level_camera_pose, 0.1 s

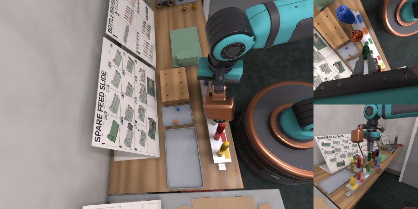R 94 526 302, -2 100 2, 97 2 -22, 12. Camera 731, -16 89 44, 98 18 0
R523632325498600502597502478012

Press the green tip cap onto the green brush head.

R523632325498600502597502478000
